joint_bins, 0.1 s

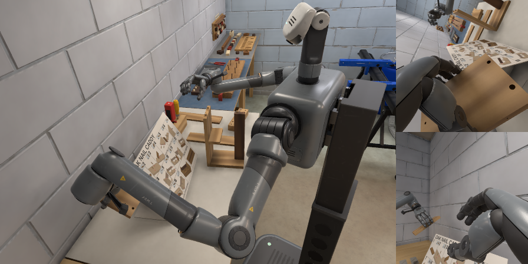R joints 43 54 -50 88 -13 53 117, 535 -23 364, -35 84 -42, 49 54 69, 46, tips 17 15 124, 26 78 125, 6 78 125, -15 78 121. L joints -11 59 46 103 107 -94 -84, 437 522 308, 50 -1 -87, -22 97 -13, 96, tips 18 18 119, 30 -111 121, 6 -110 124, -18 -109 120. Torso joints 758. Base. Camera -145 811 892, 52 -64 -57, -81 -58 -8

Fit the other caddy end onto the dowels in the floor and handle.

128 128 128 128 128 128 128 122 128 128 128 128 128 128 128 128 128 128 128 128 128 127 129 128 128 129 128 255 128 128 128 128 128 128 128 128 128 128 128 128 128 128 128 128
